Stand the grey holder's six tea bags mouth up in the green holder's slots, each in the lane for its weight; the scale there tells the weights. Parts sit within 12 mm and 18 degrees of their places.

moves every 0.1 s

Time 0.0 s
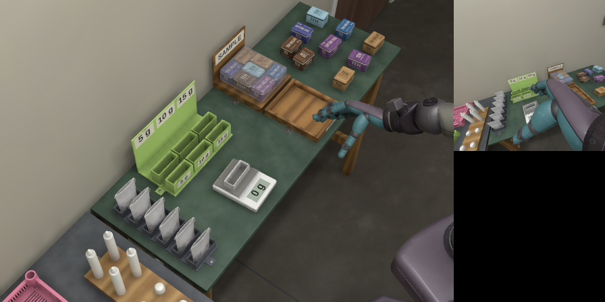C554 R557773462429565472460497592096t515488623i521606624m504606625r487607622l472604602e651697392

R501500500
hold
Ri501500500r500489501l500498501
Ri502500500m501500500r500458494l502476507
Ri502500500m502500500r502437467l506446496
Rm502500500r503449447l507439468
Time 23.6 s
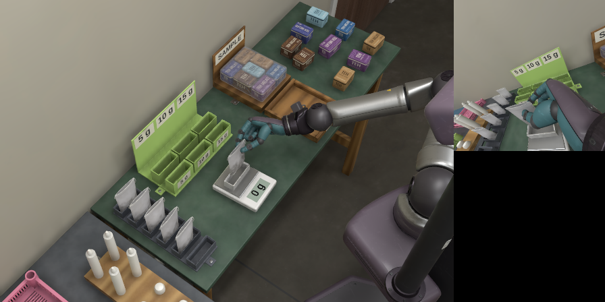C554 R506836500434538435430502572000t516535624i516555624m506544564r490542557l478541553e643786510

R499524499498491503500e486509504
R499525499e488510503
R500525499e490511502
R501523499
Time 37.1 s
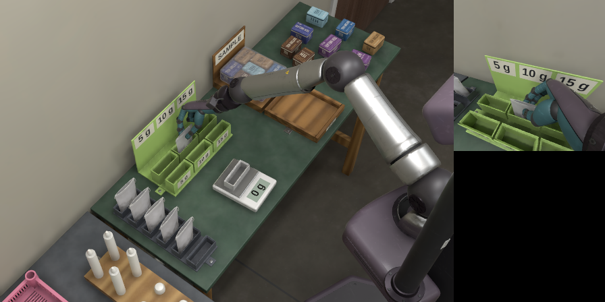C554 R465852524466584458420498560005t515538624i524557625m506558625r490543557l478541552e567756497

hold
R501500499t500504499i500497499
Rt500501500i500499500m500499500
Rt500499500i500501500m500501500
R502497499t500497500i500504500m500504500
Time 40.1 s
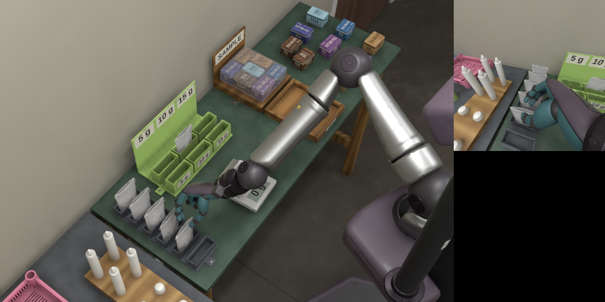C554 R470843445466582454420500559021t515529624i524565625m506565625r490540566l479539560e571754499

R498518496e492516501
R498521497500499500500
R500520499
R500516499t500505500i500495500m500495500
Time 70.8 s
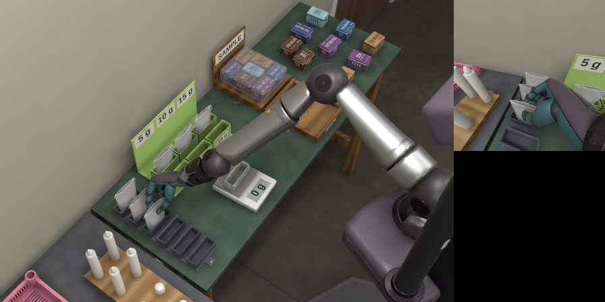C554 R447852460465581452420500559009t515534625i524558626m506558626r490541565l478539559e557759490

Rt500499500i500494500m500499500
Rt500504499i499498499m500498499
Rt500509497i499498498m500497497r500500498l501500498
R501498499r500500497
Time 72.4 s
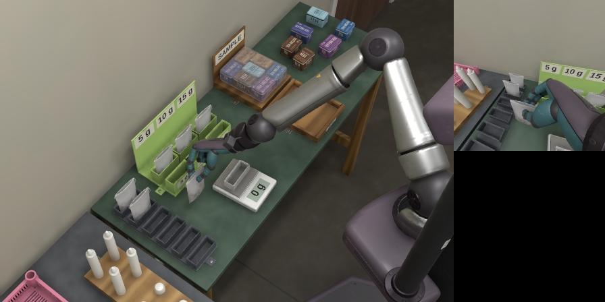C554 R478833475465581453419499558005t515536624i524556625m507556625r490541558l478541553e587741500

R556497525500498501500
R553500524500498501500
R541505518500498501500
R528510512500498501500
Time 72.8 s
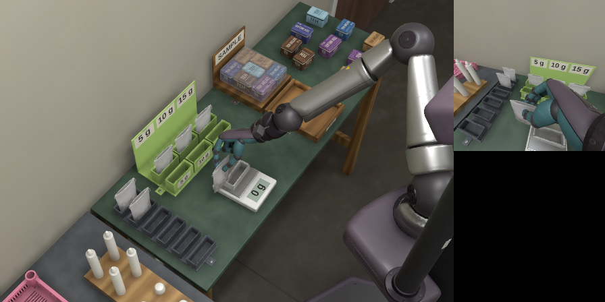C554 R494834483465580452417497556005t515536624i524556625m507556625r490541558l478541553e605741505

R515510505
R507506503500499500500
hold
hold
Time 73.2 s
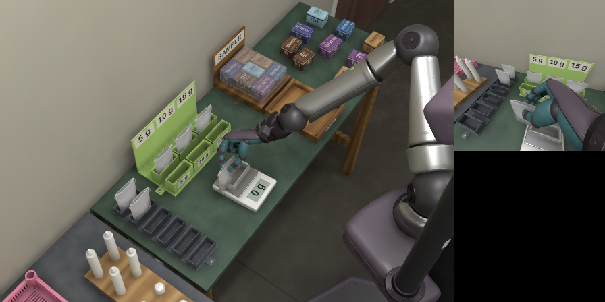C554 R496836484465580452417497555005t515536624i524556625m507556625r490541558l478541553e609744507

hold
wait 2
R508499510
R515499521501499501500
R520500530
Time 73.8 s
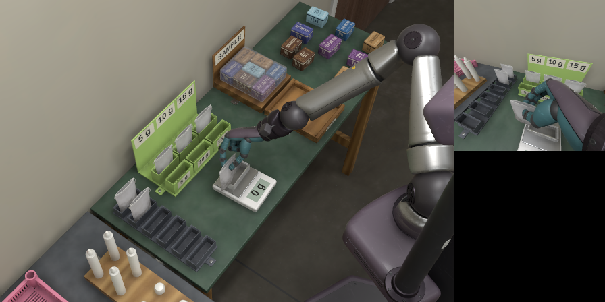C554 R498836487465581452417497555005t515536624i524556625m507556625r490541558l478541553e610743506

R521502531501499502500
R517504524
R512506517500498502500e509505502
R507509509
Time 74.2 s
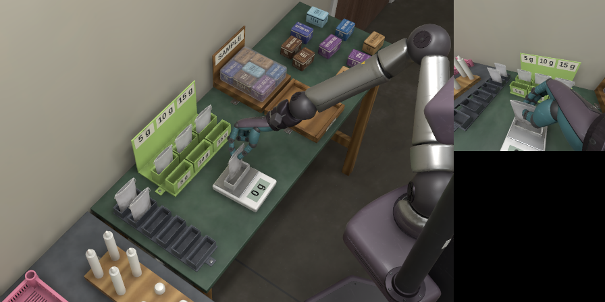C554 R504837496464580452416495554005t515536624i524556625m507556625r490541558l478541553e616744507

R503513503
R502516500
R501518499
R501516499
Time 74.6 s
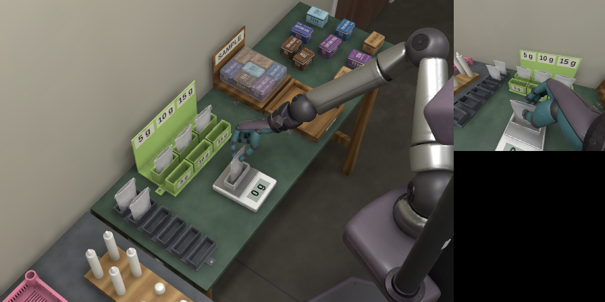C554 R505842497464580451415495553005t515536624i524556625m507556625r490541558l478541553e617749509

R501513499
R501508500
hold
hold
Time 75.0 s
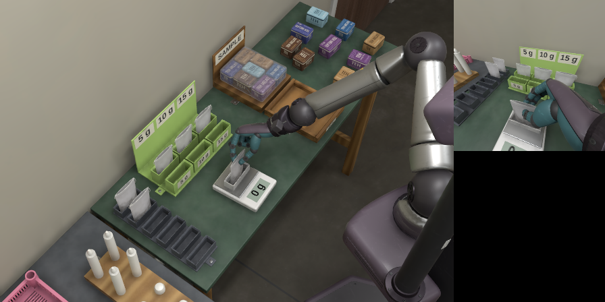C554 R505846497464580451415495553005t515536624i524556625m507556625r490541558l478541553e617754511

hold
hold
hold
R500499499
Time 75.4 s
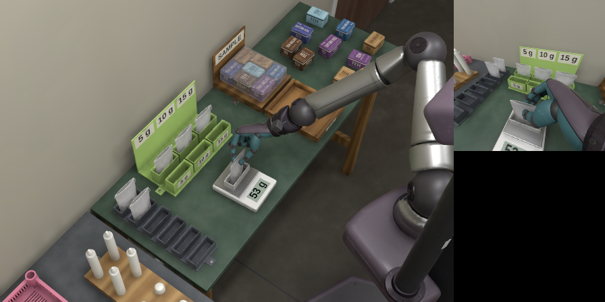C554 R505846497464580452415495553005t515536624i524556625m507556625r490541558l478541553e617754511

hold
hold
Rt500503499i500499500m500498499
Rt501500500i500499500m500499500
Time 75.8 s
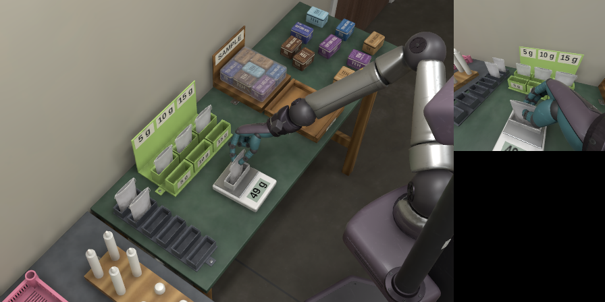C554 R504846497464580452415495553005t515536624i524556625m507556625r490541558l478541553e617754511

Rt500498500i500502500m500502500
R501500499t500496500i500504500m500505500
Rt499492500i501510500m500511500r500500502l500500502
Ri500508500m500509500r500500503l500499504
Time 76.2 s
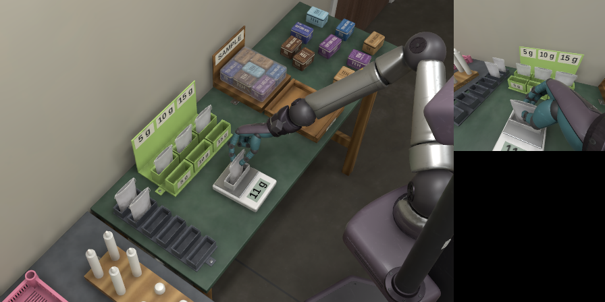C554 R504846497464580452415495553015t515531624i524561625m507561625r490541558l478541553e617754511

Rt500496500r500500504
Rr500500504l500500503
Rl500500502
Rr500500502
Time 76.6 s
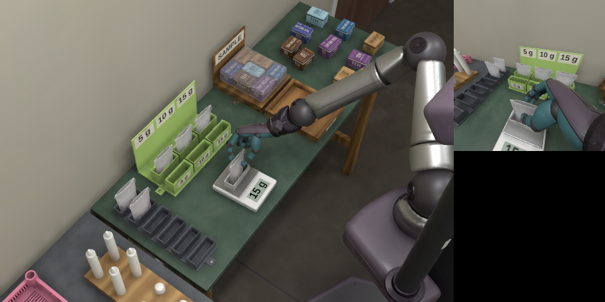C554 R504846497464580452415495553024t515527624i524566625m507567626r490541564l478540558e617754511

Rr500500502l501500501
Rl501500501
hold
Rr500499501l500499501
Rt500504500i500495500m500494500
R500500499
Ri500495500m500494500
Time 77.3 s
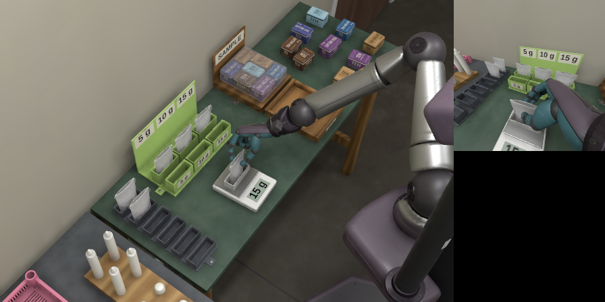C554 R504846497464580452415495553016t515530624i524562625m507562626r490540566l478539559e617754511

Rt500503501i500495500m500494500
Rt500503501i500495500m500494500
Rt500504500i500495500m500494500
Rt500501500i500495500m500499500
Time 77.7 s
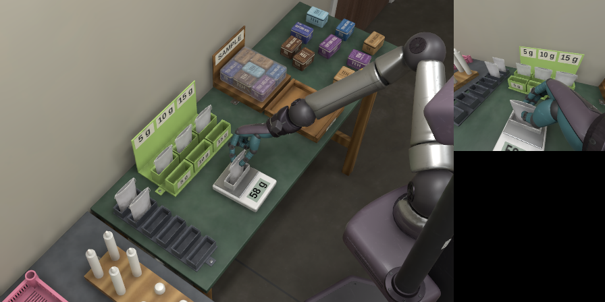C554 R504846497464580452415495553010t515532625i524557626m507556626r490540566l478539559e617754511

Rt500504499i500499500m500498499
R500498499t500509498i499498499m499496498r500500499l501500499
R500491499t501511497i499498498m499495498r500500497l501500497
R501482500i499496498
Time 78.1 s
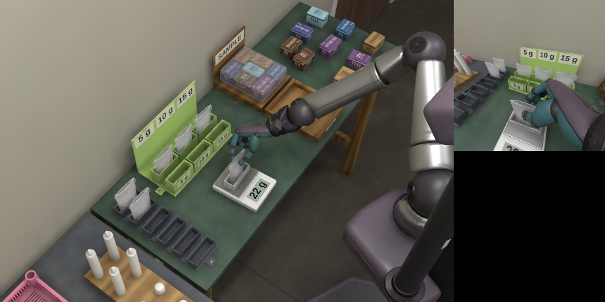C554 R504845497464580451415495553007t515534625i524557625m506556626r490540564l479539557e617753510

R501469501m500495498r500500497l501500497
R501461506i499495499r500500497l500500498
R501463520m500495498l500500498
R501472536501501500500t500508498r500500497l500501498e485466481
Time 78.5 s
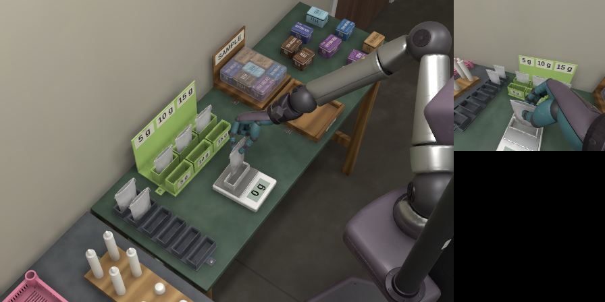C554 R504834500464580452416495553006t515534624i524556626m507555626r490540561l479539555e614740504

R496485549501502500500e481484490
R489494555501503501500e477499498
R481500556500503501500t501508498r500501499l500501499e471509503
R476502554500503501500e468515505
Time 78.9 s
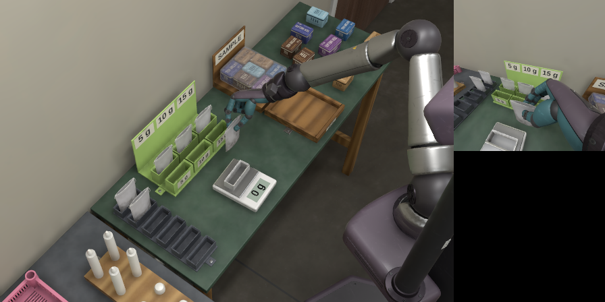C554 R500832519462580453417494556005t515535625i523555625m507555626r490541559l479541553e607737502

R474503550501503501500
R475505546501504501500r499501499l500501499
R481509535501504501500
R487513523501504501500
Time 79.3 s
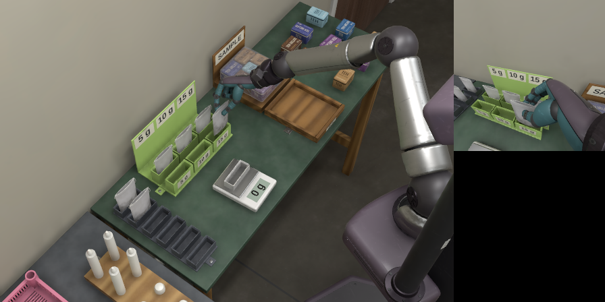C554 R492834534460580455419493559005t515535624i523555625m507555626r490542558l478542552e596743504

R494511511501503501500
hold
hold
R501499500
hold
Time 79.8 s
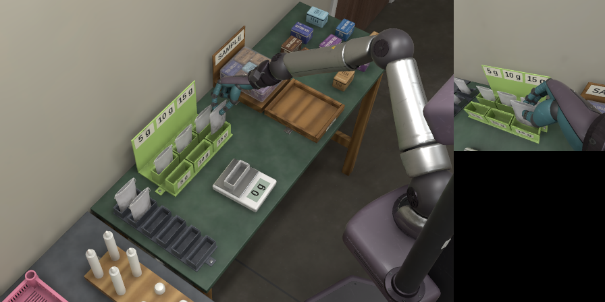C554 R490836536459580456421492560005t515535624i523555625m507555626r490542558l478542552e595746505

hold
R501505499499498501500
R501512499498496501500
R501519499e497521509
R500523500e498523509
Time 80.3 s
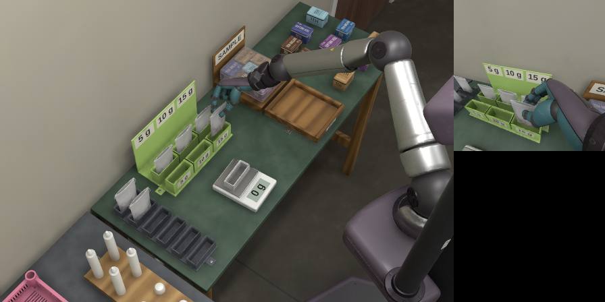C554 R490840536459579454419492558005t515535624i523555625m507555625r490542558l478542552e594750507

R501527499499499500500e499523508
R501528499e498525508
R501525499
R501519500
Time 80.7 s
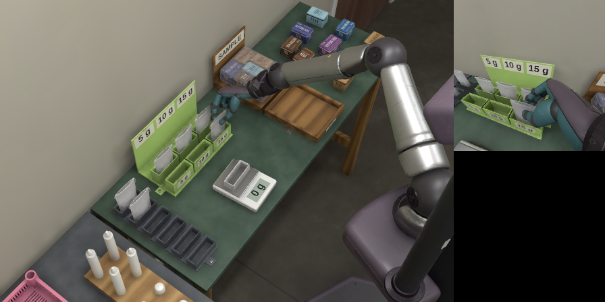C554 R490849535460578453418493557005t515535624i523555625m507555625r490542558l478542552e594757509

R501512500
hold
hold
hold
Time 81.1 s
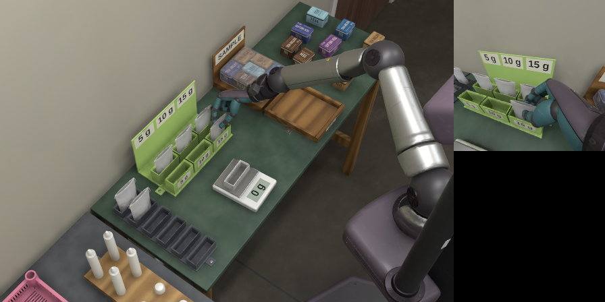C554 R490852536460578453418493557005t515535624i523555625m507555625r490542558l478542552e593760510

hold
Rt500504499i500498499m500498499
R501500499t499500500i500499500m500499500
Rt500498500i500502500m500502500
R501498499t500496500i500505500m500504500
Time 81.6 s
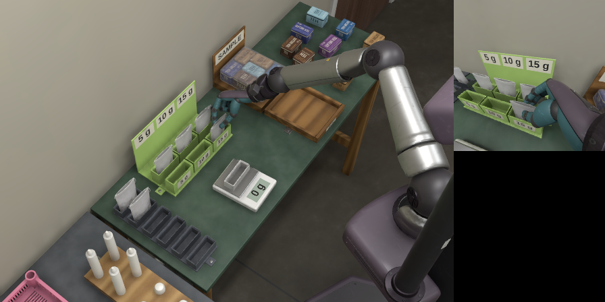C554 R490852536460578453418493557007t514533625i524555626m507555626r490542558l478542552e593760510

R501489499t500493499i501511500m500511499r500500502l500500501
R500478498i500508500m500509500r500499504l500498504
R495464492t500498500l500499503
R489457484m500501500r500500504l501498505e496467487
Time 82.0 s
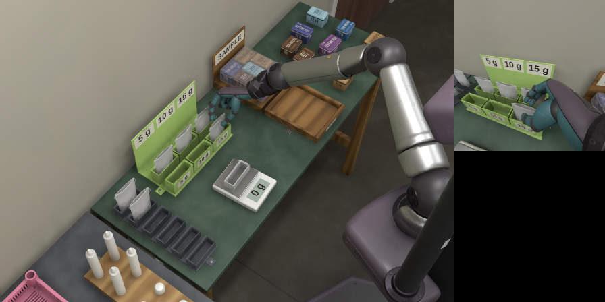C554 R490847535460579453418493557023t514527624i524565625m507565625r490541561l478540555e593755508

R478461471r500501503e492470486
R469473459r500500502e486479487
R463486451r500500502l500500502
R460495449500500499500
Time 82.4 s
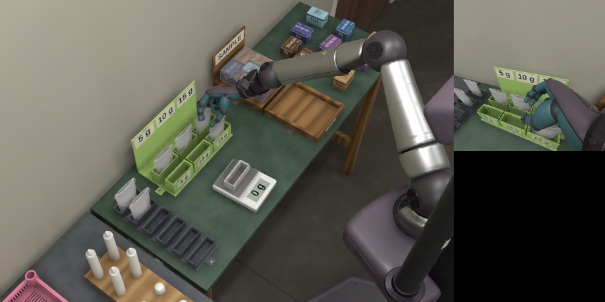C554 R480836523460579453418493557021t515528625i524565625m507565625r490541564l479539559e589747504

R460499448500501499500
R460502448499501498500r500499501e467500486
R460502448
R460502448
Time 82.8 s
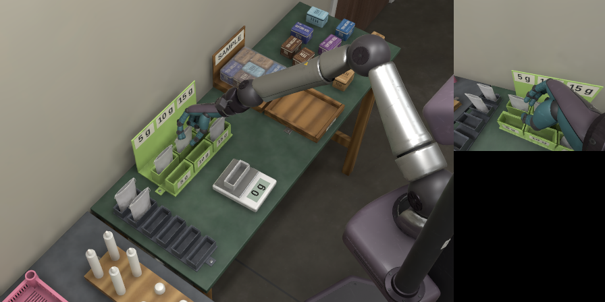C554 R466837506461579452419495558021t515528625i524565625m507565625r490540566l478539560e579746499

R459502447500501499500
R460502447499501498500
R460501448
R460501449
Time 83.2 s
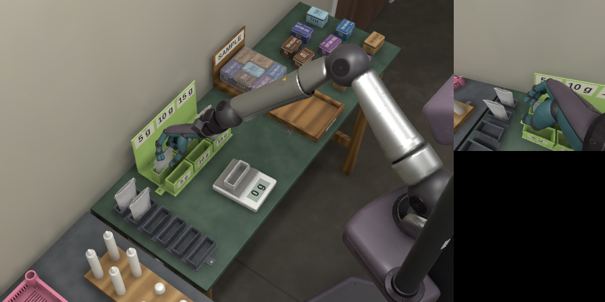C554 R452838488462579452419497559021t515528625i524565625m507565625r490540566l478539560e565745490

R461501450500500499500
R464504452500501498500e459502458
R472508462500501498500e466505464
R481512475
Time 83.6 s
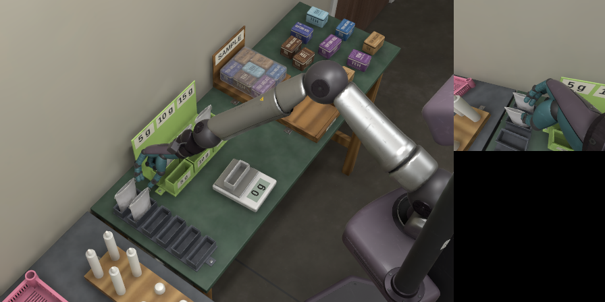C554 R439840472464580452419499559021t515528625i524565625m507565625r490540566l478539560e552746477

R491510488
R497506495
R500501498500500500500
hold
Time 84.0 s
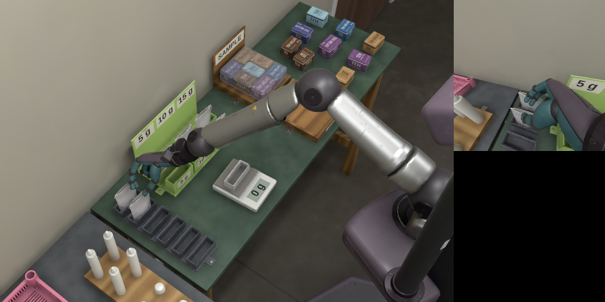C554 R437842469464580452420499559021t515528625i524565625m507565625r490540566l478539560e548748475

hold
hold
R501505498
R500511497
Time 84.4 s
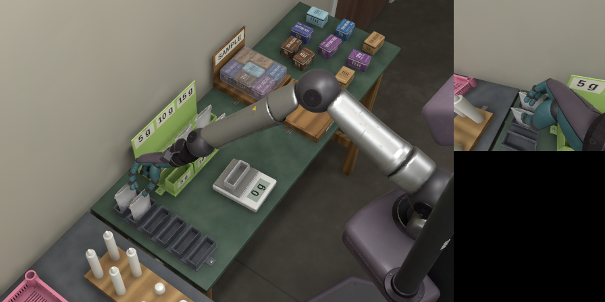C554 R437843469464580452420500559021t515528625i524565625m507565625r490540566l478539560e548748475

R500518496
R500520497
R501518498
R501515499t500506500i500495500m500495500
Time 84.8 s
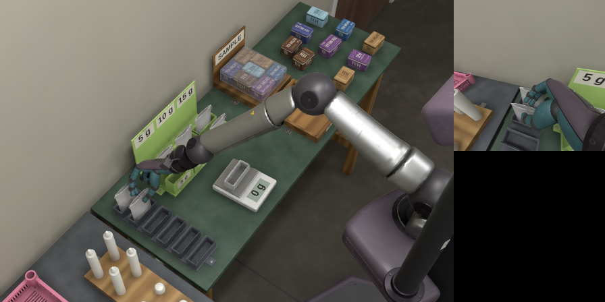C554 R436849468464580452419500559021t515528625i524565625m507565625r490540566l478539560e547754477

R502510500
R502506500i500495500m500495500
Rt500505500i500495500m500495500
Rt500505500i500495500m500495500
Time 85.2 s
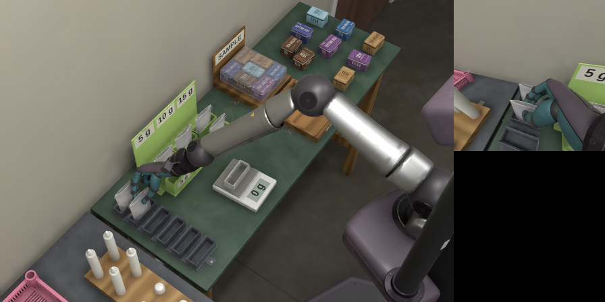C554 R436852468464580452420500559009t515534625i524559626m507559625r490540566l478539560e547757479

R501499499t500503500i500495500m500495500
Rt500504499i500499499m499499499
Rt501508497i499497498m499498498r500500498l501500498
R501498499t501509497m499498498r500500497
